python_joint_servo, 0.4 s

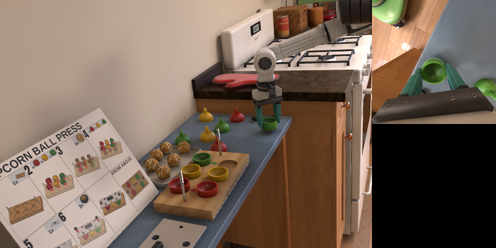R joints 98 76 -110 102 -109 74 -113, 622 -276 44, 0 0 -100, 84 54 0, 57. Torso joints 492. Base. Camera 388 1077 598, 36 -86 -36, -93 -33 -14
arm.servo_j([1.704, 1.326, -1.923, 1.786, -1.899, 1.289, -1.964])
arm.gripper.move(0.057)
torso.move(0.492)
base.move(0.000, 0.000, 0.000)

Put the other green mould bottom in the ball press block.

arm.servo_j([1.628, 1.316, -1.908, 1.997, -1.949, 1.382, -1.690])
arm.gripper.move(0.047)
